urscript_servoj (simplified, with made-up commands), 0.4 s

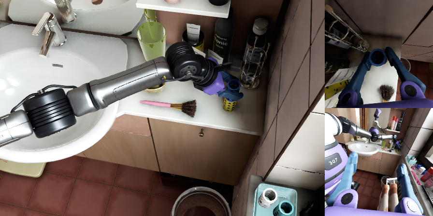R joints 51 27 -25 88 -54 85 -47, 483 -96 320, -29 95 -8, 95 28 -12, 100. L joints 57 52 -8 32 -139 57 -11, 590 799 107, 57 33 -75, 50 -87 0, 33. Torso joints 221. Camera 634 292 910, -22 42 -88, 93 36 -7
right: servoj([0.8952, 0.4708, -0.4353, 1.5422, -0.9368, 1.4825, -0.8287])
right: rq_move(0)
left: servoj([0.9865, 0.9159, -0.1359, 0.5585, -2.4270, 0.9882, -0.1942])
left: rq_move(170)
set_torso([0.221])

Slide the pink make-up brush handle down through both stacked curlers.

left: rq_move(119)
